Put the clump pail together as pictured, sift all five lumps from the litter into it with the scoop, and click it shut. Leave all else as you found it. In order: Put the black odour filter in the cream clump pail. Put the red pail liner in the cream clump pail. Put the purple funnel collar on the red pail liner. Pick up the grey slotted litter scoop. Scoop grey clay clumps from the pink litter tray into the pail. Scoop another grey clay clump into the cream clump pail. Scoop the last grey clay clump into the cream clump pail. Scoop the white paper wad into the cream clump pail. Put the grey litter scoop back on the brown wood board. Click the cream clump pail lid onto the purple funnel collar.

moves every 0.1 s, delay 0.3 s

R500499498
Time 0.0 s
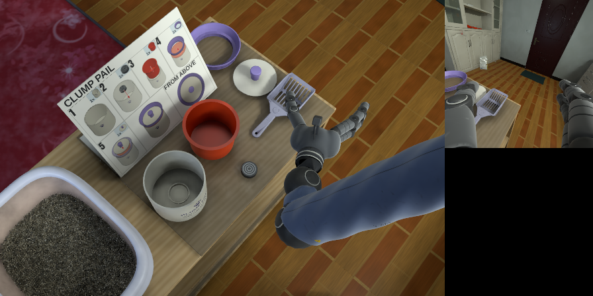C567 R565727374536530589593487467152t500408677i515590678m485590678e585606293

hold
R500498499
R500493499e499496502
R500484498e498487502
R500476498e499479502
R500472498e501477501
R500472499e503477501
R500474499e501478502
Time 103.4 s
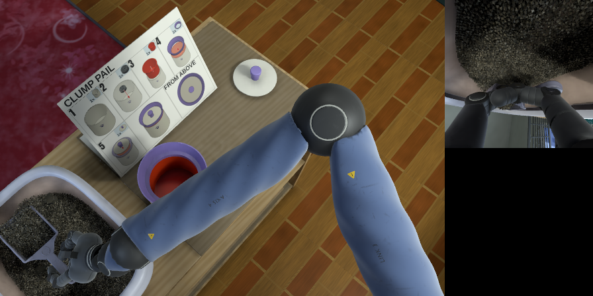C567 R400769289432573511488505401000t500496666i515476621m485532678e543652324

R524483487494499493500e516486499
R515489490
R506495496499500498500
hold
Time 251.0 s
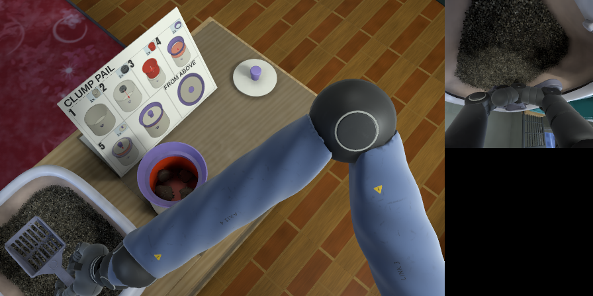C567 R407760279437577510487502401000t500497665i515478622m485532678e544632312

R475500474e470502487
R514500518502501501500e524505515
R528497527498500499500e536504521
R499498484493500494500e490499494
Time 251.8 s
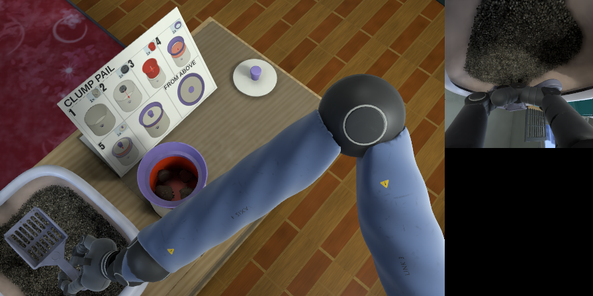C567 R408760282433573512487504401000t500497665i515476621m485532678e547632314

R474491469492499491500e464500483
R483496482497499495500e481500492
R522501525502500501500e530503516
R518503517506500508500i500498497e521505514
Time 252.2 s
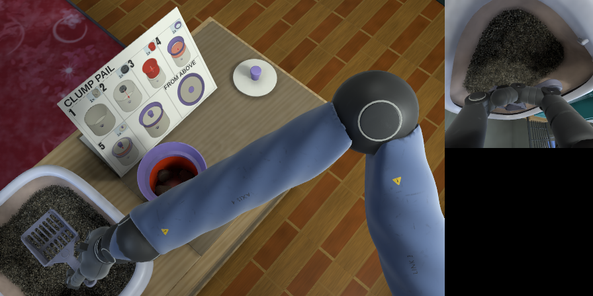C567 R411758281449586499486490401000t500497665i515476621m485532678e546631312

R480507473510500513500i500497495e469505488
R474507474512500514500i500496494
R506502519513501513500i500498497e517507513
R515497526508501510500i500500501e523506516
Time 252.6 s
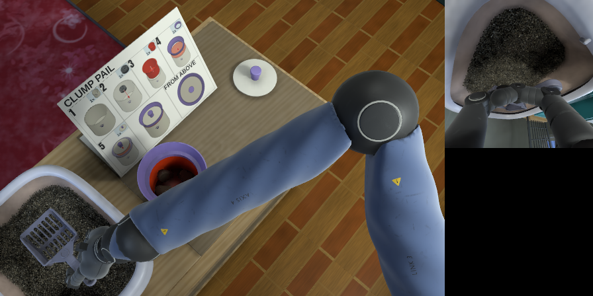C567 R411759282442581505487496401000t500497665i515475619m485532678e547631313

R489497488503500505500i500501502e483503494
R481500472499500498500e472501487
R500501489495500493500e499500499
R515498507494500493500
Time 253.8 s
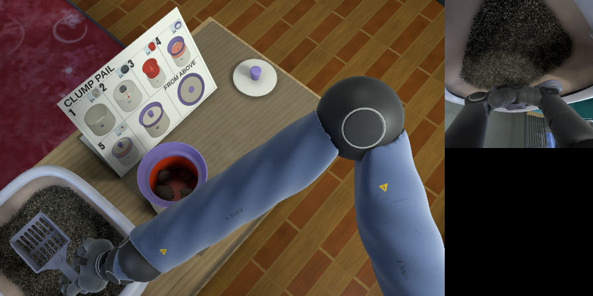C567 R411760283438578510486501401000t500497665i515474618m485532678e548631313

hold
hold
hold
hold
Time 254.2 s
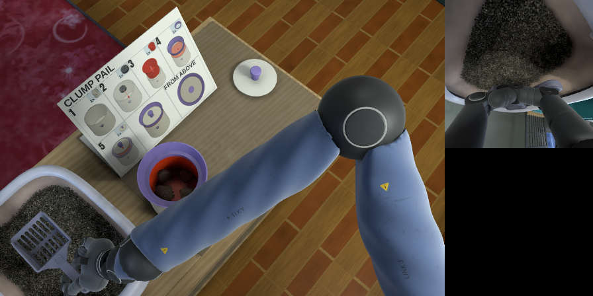C567 R412760284438578510486501401000t500497665i515474618m485532678e548631314

hold
hold
hold
hold
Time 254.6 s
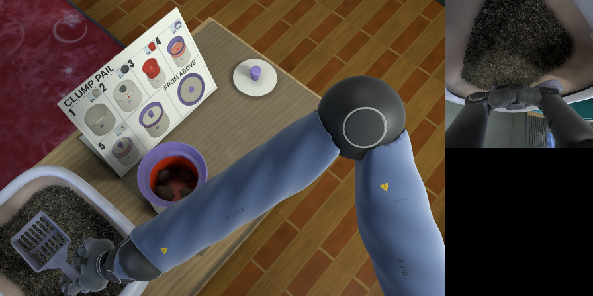C567 R412760284438578510486501401000t500497665i515474618m485532678e548631314

hold
hold
hold
hold
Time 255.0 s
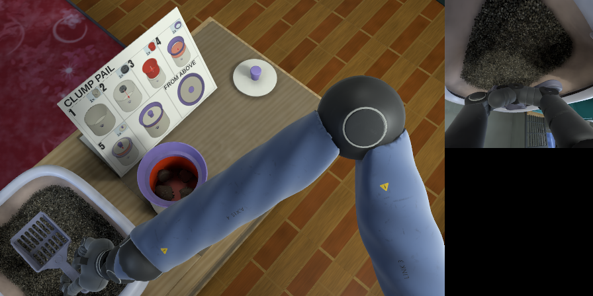C567 R412760284438578510486501401000t500497665i515474618m485532678e548631314

hold
hold
hold
hold
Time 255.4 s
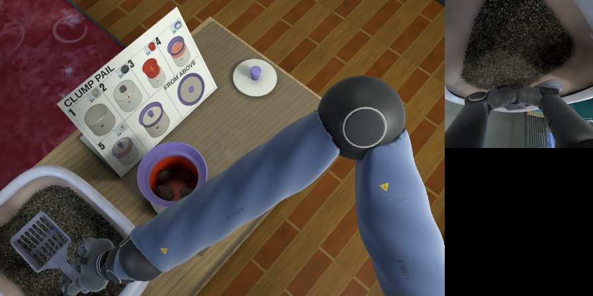C567 R412760284438578510486501401000t500497665i515474618m485532678e548631314

hold
hold
hold
hold
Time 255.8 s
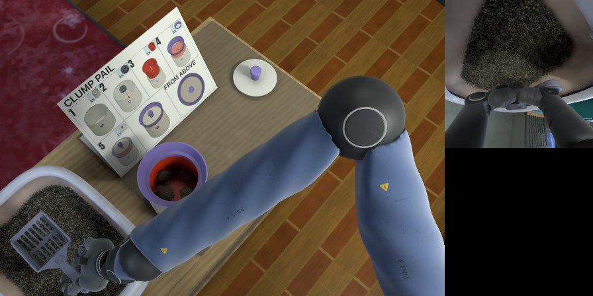C567 R412760284438578510486501401000t500497665i515474618m485532678e548631314

hold
hold
hold
hold
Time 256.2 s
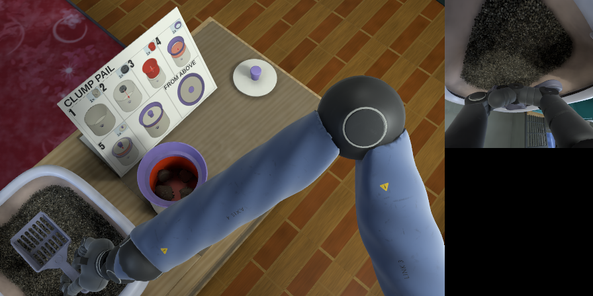C567 R412760284438578510486501401000t500497665i515474618m485532678e548631314

hold
hold
hold
hold
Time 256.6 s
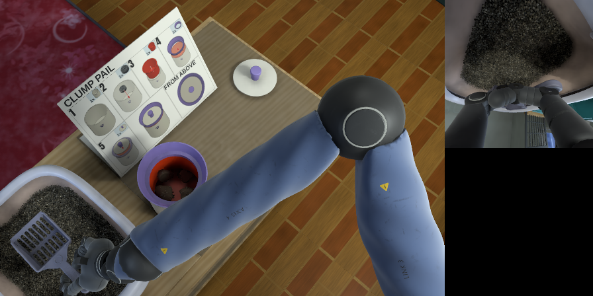C567 R412760284438578510486501401000t500497665i515474618m485532678e548631314

hold
hold
hold
hold
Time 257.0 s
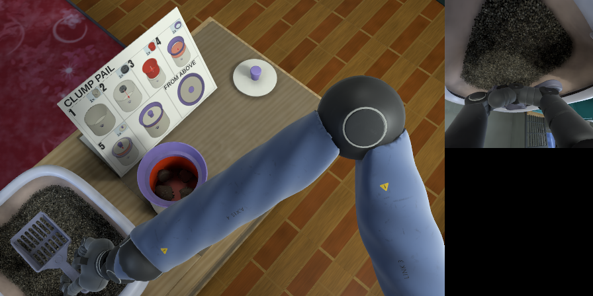C567 R412760284438578510486501401000t500497665i515474618m485532678e548631314

hold
hold
hold
hold
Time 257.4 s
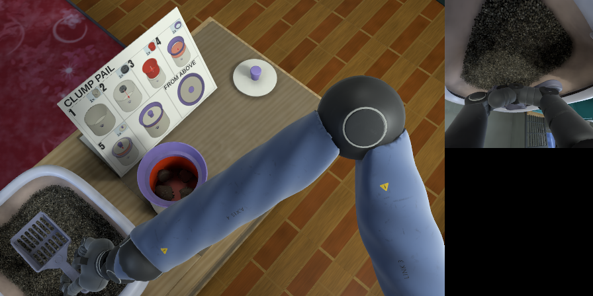C567 R412760284438578510486501401000t500497665i515474618m485532678e548631314

hold
hold
hold
hold
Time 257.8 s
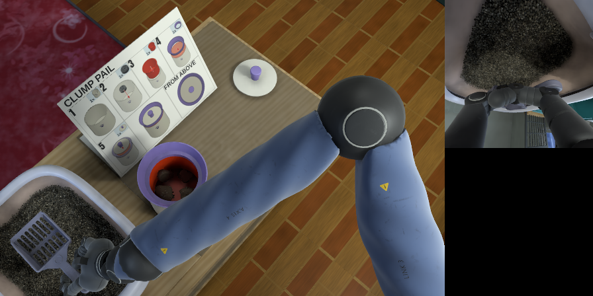C567 R412760284438578510486501401000t500497665i515474618m485532678e548631314

hold
hold
hold
hold
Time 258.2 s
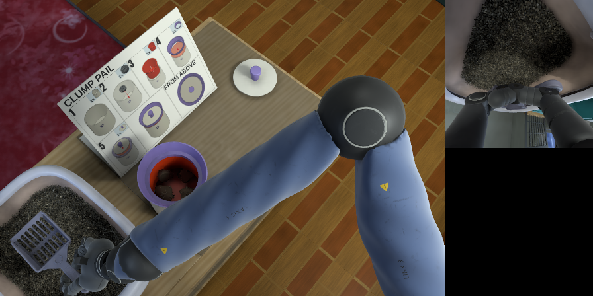C567 R412760284438578510486501401000t500497665i515474618m485532678e548631314

hold
hold
hold
hold
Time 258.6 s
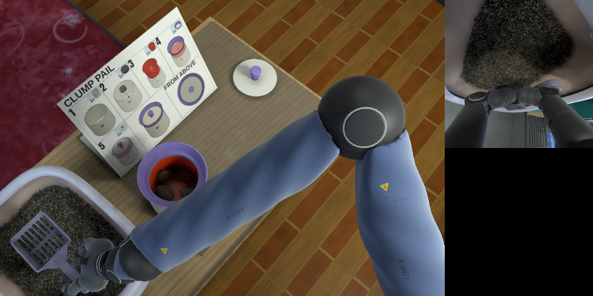C567 R412760284438578510486501401000t500497665i515474618m485532678e548631314

hold
R494492499495498494500
R489485499491497488500
R486480499489497485500
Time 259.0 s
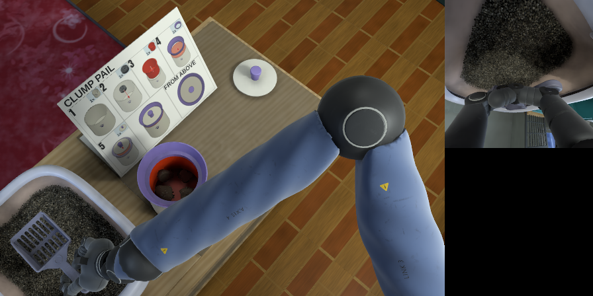C567 R412760284438578510486501401000t500497665i515474618m485532678e548631314

R486481498489496485500e484498490
R486481498489496485500
R487481499490496485500
R487481499489497485500
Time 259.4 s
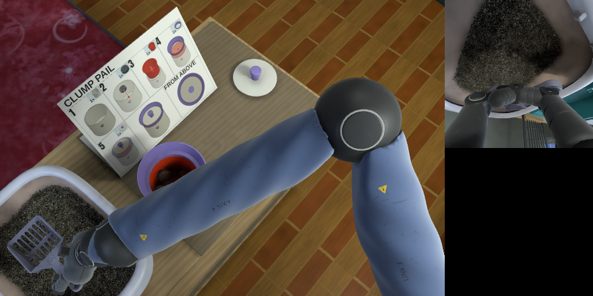C567 R407754283454588495490489401000t500497665i515474618m485532678e545630311

R487482499489497485500
R486483499489496485500
R486483499489496484500
R486484499490496484500
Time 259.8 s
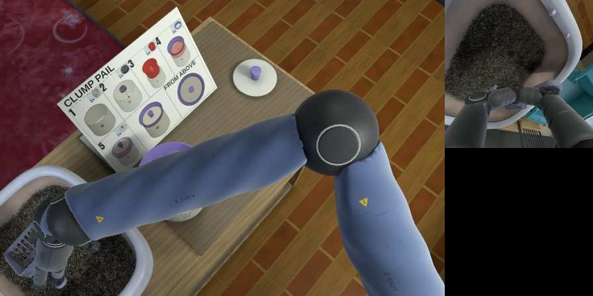C567 R403748283471594480491477403000t500497665i515474618m485532678e538631308

R486484498490497485500
R487486498490497486500
R488490498491497487500
R491500499493497490500
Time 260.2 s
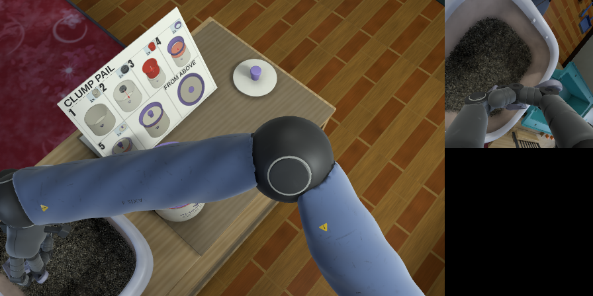C567 R397740283495593462489462408000t500497665i515474618m485532678e518634296

R493511499496498494500
R497524501499499499500
R499531501502500503500
R502531501504500506500
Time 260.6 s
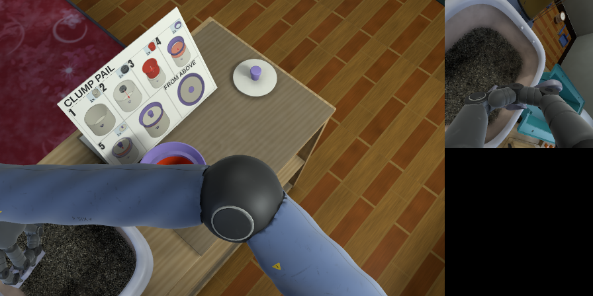C567 R393740283509587452486454412000t500497665i515474618m485532678e503640286

R503527499505500508500
R503524499505500509500
R503524499506500509500e516506521
R503523500506501510500e517505521
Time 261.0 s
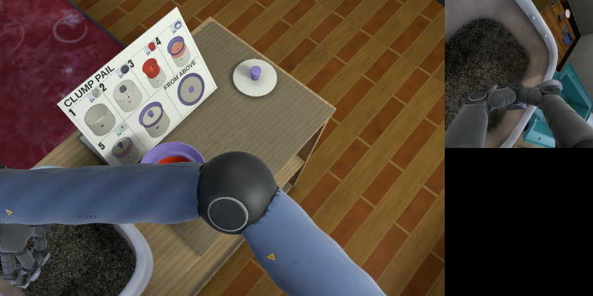C567 R393751283505589455489456411000t500497665i515474618m485532678e504644291

R503523500506501511500
R504523502508501513500
R504523503509500514500
R503520506508500514500
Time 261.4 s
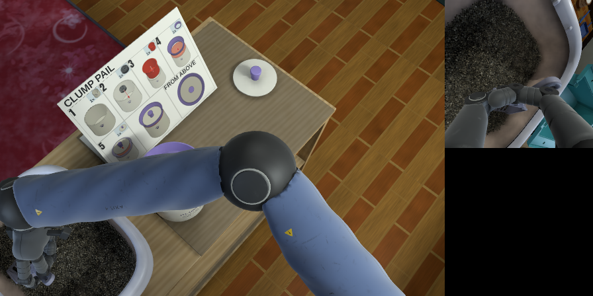C567 R394763284491593464495463407000t500497665i515474618m485532678e514646302

R500518508507500513500
R498515509507499513500
R498513508508499513500e514505513
R498509506509500514500e515503512
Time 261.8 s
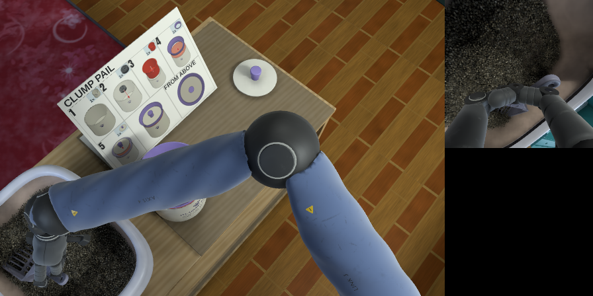C567 R395772287474593475501474403000t500497665i515474618m485532678e524648311

R498507504509501516500e516504513
R498509502509502517500
R498511500510502517500
R497511498510503516500e509521517
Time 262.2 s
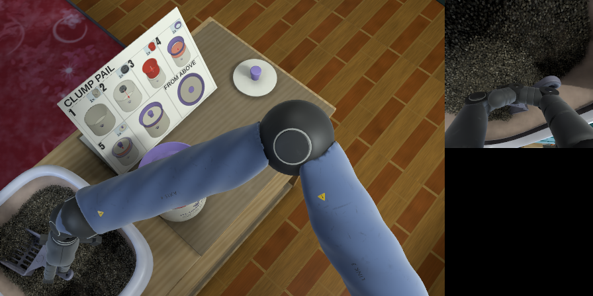C567 R394777290458589484506485401000t500497665i515474618m485532678e528648314

R495510499510503516500e510531521
R493507500510504516500i500501501
R492501500509505515500
R498489498506505511500i500502502
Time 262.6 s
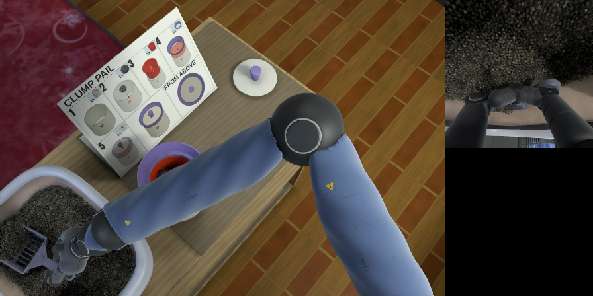C567 R392781290436577499505503400000t500497665i515474618m485532678e535656322

R506480498503504505500
R512474498500504501500e510483498
R515473496499504499500
R518476493499504498500
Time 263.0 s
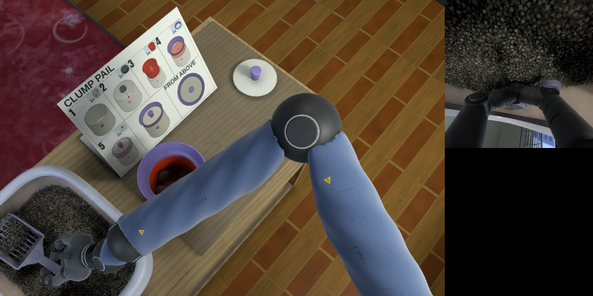C567 R391779291426567510498512401000t500497665i515475620m485532678e537658324

R521478492498504497500
R523479491498503497500e514481496
R524480489498503497500e515480496
R524481487498503497500e514481495
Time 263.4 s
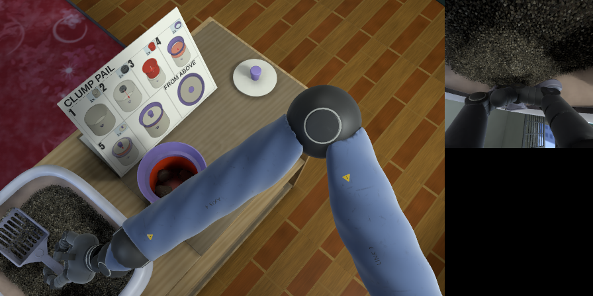C567 R397770289428568512493510401000t500497665i515476620m485532678e541651323

R522481489498503497500
R514487493
hold
hold
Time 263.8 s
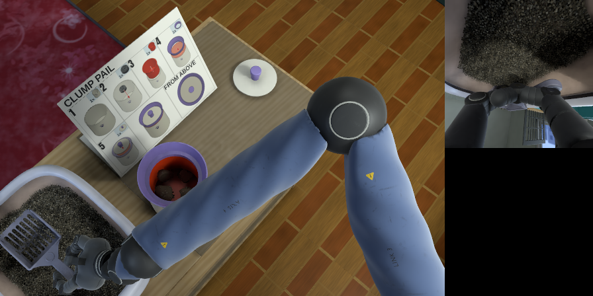C567 R408761285431571513488507401000t500497665i515476620m485532678e549640320

hold
hold
hold
hold
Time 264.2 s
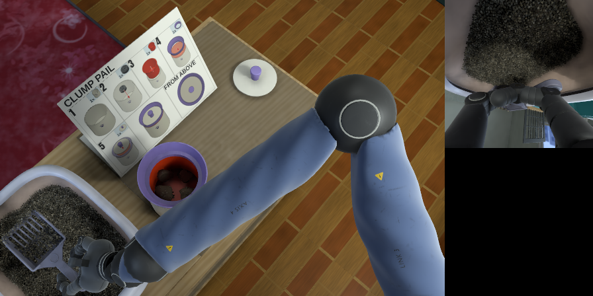C567 R409760285432572513488507401000t500497665i515476620m485532678e549639320

hold
R494499492
R491499488
R506499505e508502505
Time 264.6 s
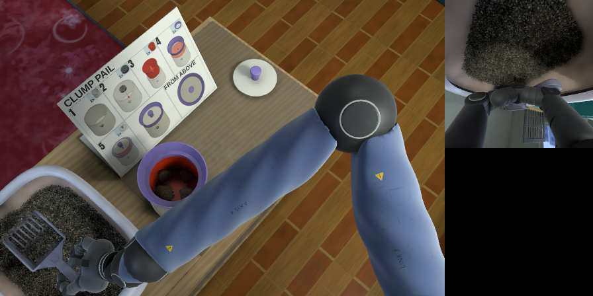C567 R409760284432572513488507401000t500497665i515476620m485532678e549639320

R521499522e528503514
R504498502500500500500e503501503
R480499472499500498500e469500486
R494501489498500496500i500498498e492500497
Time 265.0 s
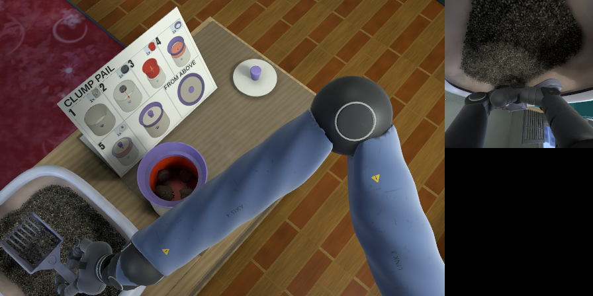C567 R411760287432572514488507401000t500497665i515476620m485532678e552639321

R527500525496500495500i500497497e538504518
R520497514495500495500i500496496e522502512
R483499469494500494500i500497496e469500486
R482501472495500493500i500499498e473499488
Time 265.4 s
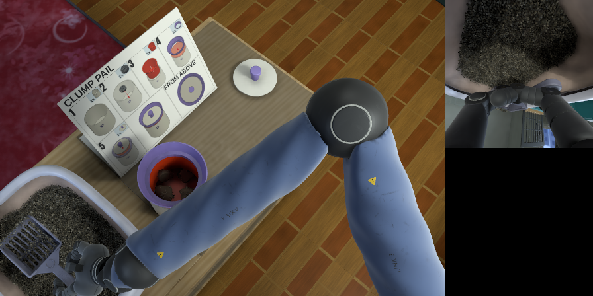C567 R412760287436576511488504401000t500497665i515475619m485532678e553639321

R519502516496500494500i500501500e526503513
R529497528497500497500
R495498487
R475500468e465501485
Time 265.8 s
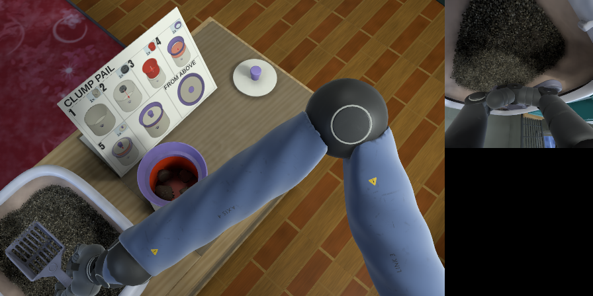C567 R410761281442581506488499401000t500497665i515473617m485532678e546638317

R503501504e508501504
R524497530501500501500e537503518
R500495503503500506500e502504503
R467498468507500508500e458502482
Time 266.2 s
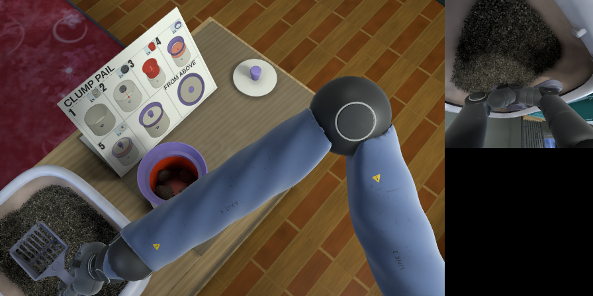C567 R410761280443582504488497401000t500497665i515474618m485532678e546638318

R480500488509500509500e483503495
R516499531509500510500e533508520
R514496525507500509500
R478497478504500506500e468504488
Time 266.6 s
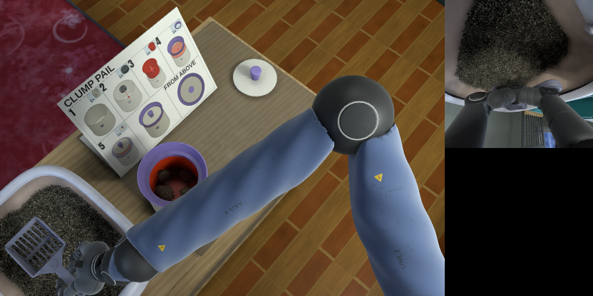C567 R407761281436576510488504401000t500497665i515474618m485532678e546638318

R469500467503500503500e460501482
R504500506e511504507
R531498532500500499500e543506523
R511497501495500495500e506501503
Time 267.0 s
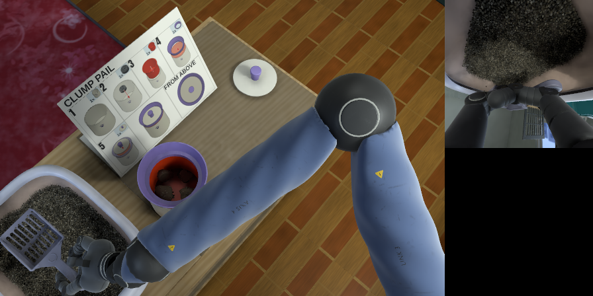C567 R406760282430569514488508401000t500497665i515474618m485532678e548640319

R480500461491500491500e463496481
R492499478490500487500e486496492
R530496524488500485500e537500516
R529491527488500487500
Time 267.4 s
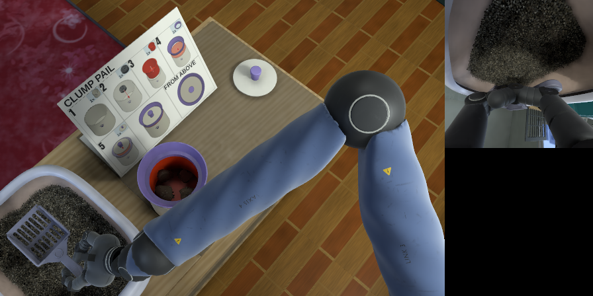C567 R408760282434574511488504401000t500497665i515474618m485532678e546639318

R489490484490499490500
R471494468495499493500e462499483
R503500505500500498500e507500503
R527501529504500504500
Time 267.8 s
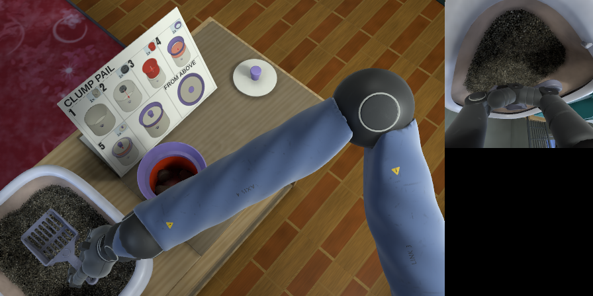C567 R415758286446584499488492401000t500497665i515474618m485532678e555638321

R504504500508500510500
R472507467511500513500e463504486
R486507490512500513500e489505498
R514500527511501513500e530508518
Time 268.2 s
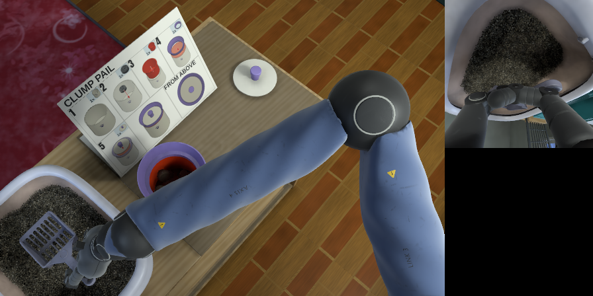C567 R416758287447585500488493401000t500497665i515474618m485532678e554637321

R508496515507501509500e512507510
R483498479502500503500e474502490
R486501477497500495500e479499490
R507500497494500492500e508500504
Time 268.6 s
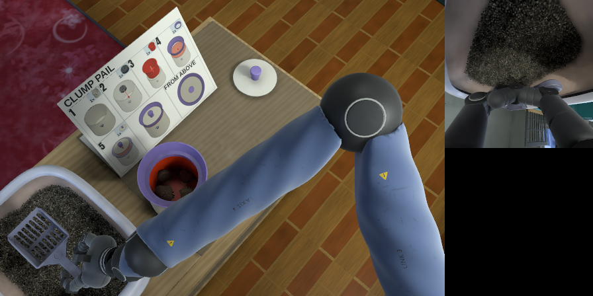C567 R413760288433573513487506401000t500497665i515474618m485532678e552639321

R516498508495500495500e518502510
Re508503506
R501500500
R498500497500500499500
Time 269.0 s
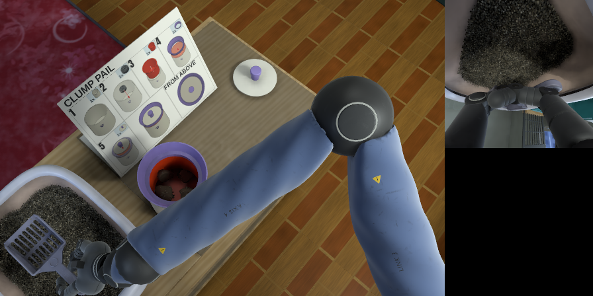C567 R411760283437577509488502401000t500497665i515474618m485532678e550638320

hold
hold
hold
hold
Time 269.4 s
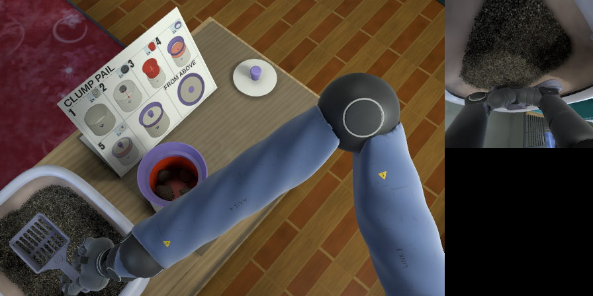C567 R411761283438578508488501401000t500497665i515474618m485532678e550638319

hold
hold
hold
R500498499
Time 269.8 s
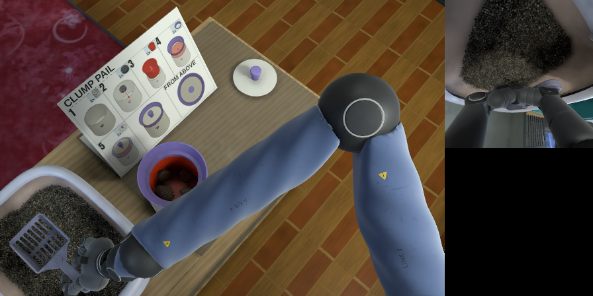C567 R412760283438578508488501401000t500497665i515474618m485532678e550638320

hold
hold
hold
hold
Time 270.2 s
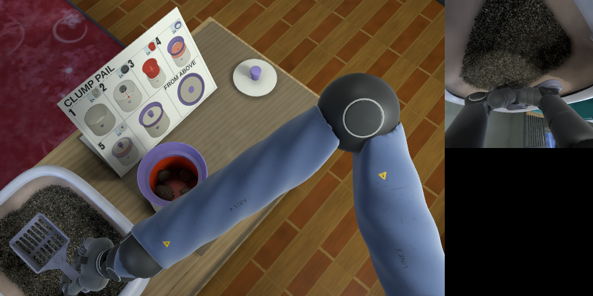C567 R412760284438578508488501401000t500497665i515474618m485532678e550638320

hold
hold
hold
hold
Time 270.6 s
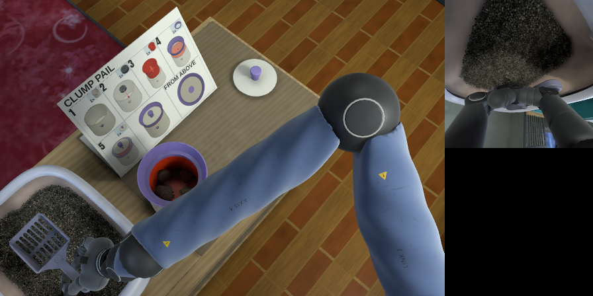C567 R412760284438578508488501401000t500497665i515474618m485532678e550638320

hold
hold
hold
hold
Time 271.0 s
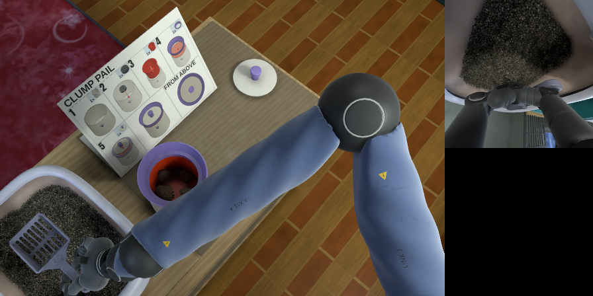C567 R412760284438578508488501401000t500497665i515474618m485532678e550638320

hold
hold
hold
hold
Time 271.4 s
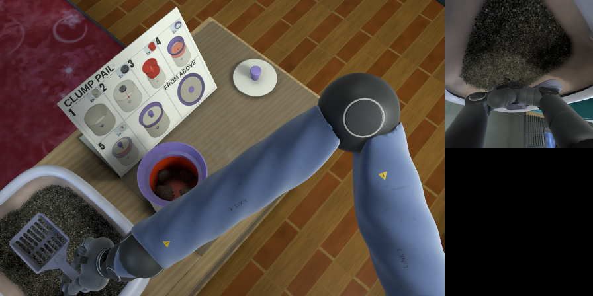C567 R412760284438578508488501401000t500497665i515474618m485532678e550638320

hold
hold
hold
R503492496495499494500
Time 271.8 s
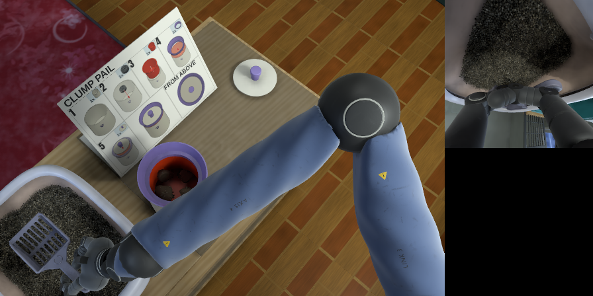C567 R412760284438578508488501401000t500497665i515474618m485532678e550638320

R507485493490499488500
R509480492488500486500e505491496
R510480491487500485500e502492495
R509480491487500485500
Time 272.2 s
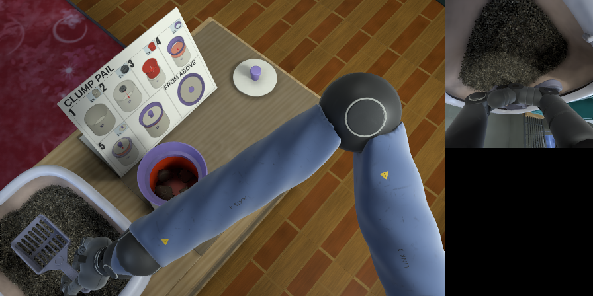C567 R413758282444583502488495401000t500497665i515474618m485532678e551637319

R509480492487500484500
R509481492487499484500
R509481492487499485500
R509482492487500485500
